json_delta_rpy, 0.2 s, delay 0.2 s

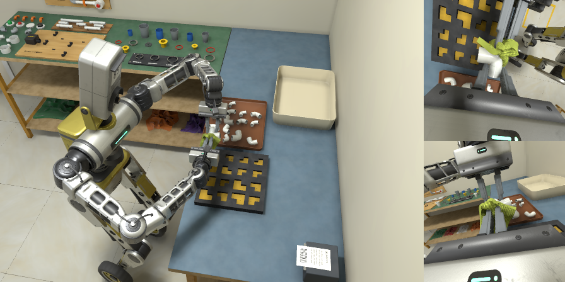R 378 205 203, -26 96 -7, 97 26 0, 6. L 363 259 202, 6 -25 -97, -95 -30 1, 26. Base. Camera 855 -704 1292, -31 61 -73, 90 44 -2

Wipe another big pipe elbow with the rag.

{"right": {"position": {"x": -0.5, "y": -2.2, "z": 1.7}, "rotation": {"roll": -3.1, "pitch": -0.8, "yaw": 0.1}, "grip": 0.04}, "left": {"position": {"x": 10.2, "y": 4.7, "z": 0.7}, "rotation": {"roll": 4.1, "pitch": -2.4, "yaw": -20.4}, "grip": 0.00}}
